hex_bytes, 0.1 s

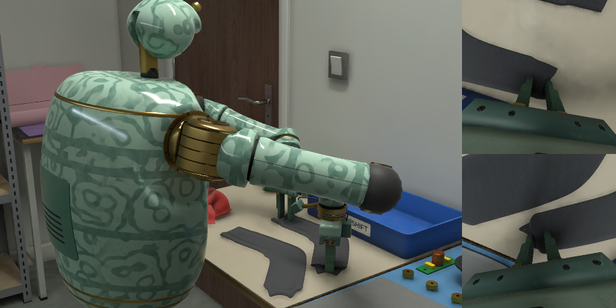R 221 677 1365, -1 100 1, 22 -1 97, 22. L 143 676 1674, 1 100 0, -70 0 71, 26. Base. Camera 1491, -1 28 96, 100 2 0

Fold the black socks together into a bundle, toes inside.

7F781E800800800800DAA8047E2800800800800DA2800800800
